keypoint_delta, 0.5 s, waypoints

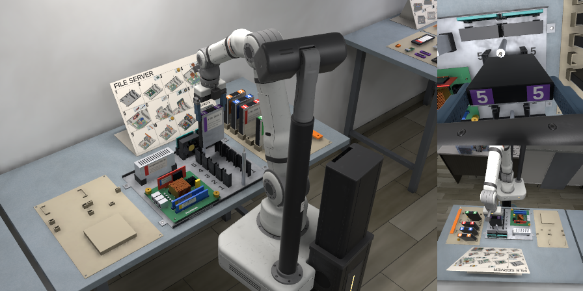R -43 1001 1564, 0 100 0, 79 0 62, 101. Base. Camera 1208, -1 59 80, 100 1 0

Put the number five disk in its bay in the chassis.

R490503494507500506491500494 B500500500
